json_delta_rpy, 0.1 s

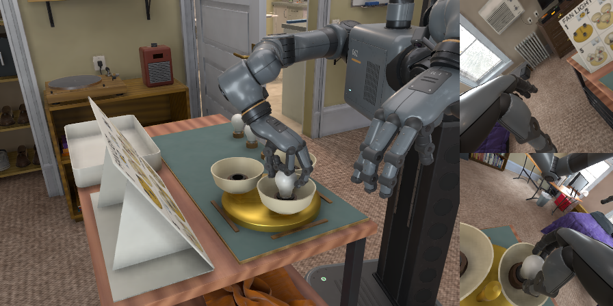R 424 286 124, -1 1 -100, -73 69 1, 52, tips 17 12 124, 27 81 125, 6 81 124, -13 40 67. L 352 571 277, 0 0 -100, -94 -35 1, 96, tips 17 13 122, 29 -106 123, 6 -107 125, -18 -107 121. Camera 630 1012 518, -11 -90 -41, -99 13 -3

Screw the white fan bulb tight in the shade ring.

{"left": {"position": {"x": -0.1, "y": 0.0, "z": 0.0}}}
